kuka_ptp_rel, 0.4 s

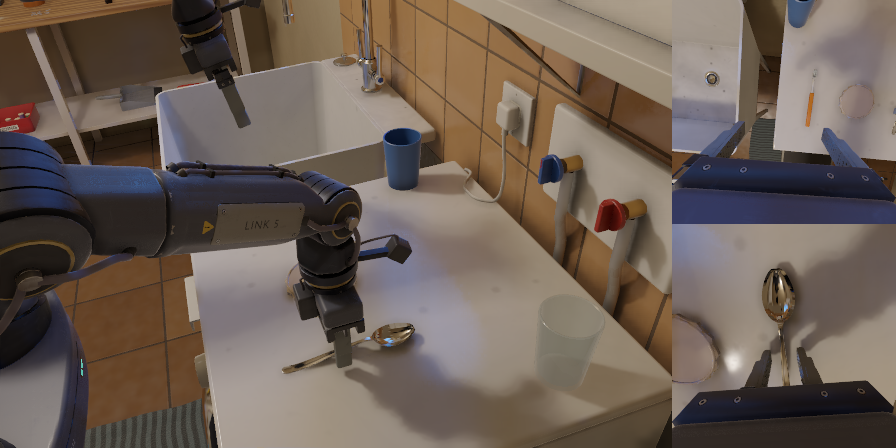R joints -11 47 5 79 -26 62 29, 545 -105 22, -1 0 -100, 0 -100 0, 35. L joints -5 15 0 81 -22 75 7, 504 276 222, 19 1 -98, 2 -100 -1, 110. Torso joints 456. Camera 446 -595 587, 18 79 -59, 95 -29 -9

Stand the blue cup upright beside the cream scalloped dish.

R: PTP_REL {A1 -1.01, A2 -9.12, A3 2.36, A4 3.06, A5 0.92, A6 6.77, A7 0.50}
L: PTP_REL {A1 0.67, A2 8.27, A3 -1.19, A4 -1.59, A5 -3.41, A6 -20.65, A7 4.03}
SET_torso({t1 -1.5})
